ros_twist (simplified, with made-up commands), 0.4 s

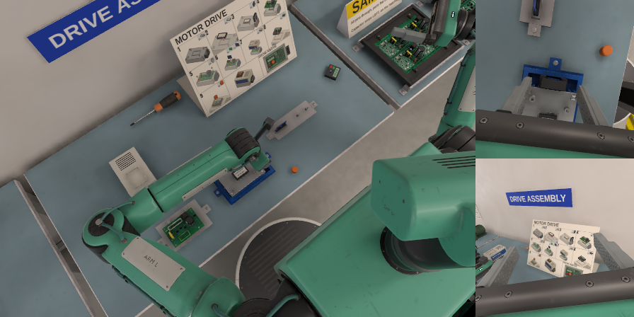R 408 -474 416, 84 54 -7, 54 -84 4, 110. L 418 -57 78, 0 -35 -94, -100 1 0, 66. Base. Camera 174 228 1064, 27 -22 -94, -62 -79 1

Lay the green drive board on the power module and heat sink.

right_twist: {linear: {x: 0.000, y: 0.001, z: 0.000}, angular: {x: 0.00, y: 0.00, z: 0.00}}
right_gripper: {position: 0.110}
left_twist: {linear: {x: -0.014, y: 0.178, z: 0.062}, angular: {x: -0.16, y: 0.00, z: 0.00}}
left_gripper: {position: 0.090}
cmd_vel: {linear: {x: 0.000, y: 0.000}, angular: {z: 0.000}}
